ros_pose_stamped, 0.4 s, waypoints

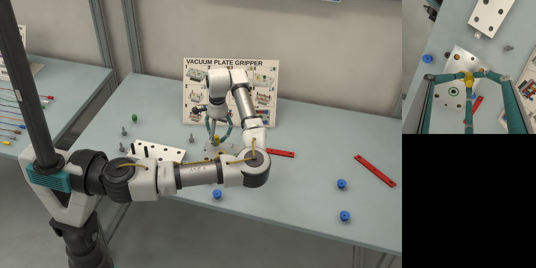R 484 -366 137, 0 1 -100, 100 -1 0, 21, tips 0 -17 198, 15 9 198, -15 9 199. Base. Camera -611 -688 1246, 69 24 -68, 31 -95 -2
pose: {position: {x: 0.4844, y: -0.3663, z: 0.1371}, orientation: {x: -0.710, y: -0.704, z: -0.002, w: 0.003}}
gripper: {position: 0.0211}
thumb: {thumb_x: 0.0000, thumb_y: -0.0170, thumb_z: 0.1980}
index: {index_x: 0.0145, index_y: 0.0087, index_z: 0.1980}
middle: {middle_x: -0.0146, middle_y: 0.0086, middle_z: 0.1985}
base: {forward: 0.0000, left: 0.0000, turn_left: 0.000}

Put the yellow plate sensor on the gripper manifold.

pose: {position: {x: 0.4729, y: -0.3892, z: 0.1267}, orientation: {x: -0.679, y: -0.734, z: -0.002, w: 0.004}}
gripper: {position: 0.0063}
thumb: {thumb_x: 0.0000, thumb_y: -0.0050, thumb_z: 0.1940}
index: {index_x: -0.0015, index_y: -0.0003, index_z: 0.1920}
middle: {middle_x: 0.0024, middle_y: -0.0024, middle_z: 0.1915}
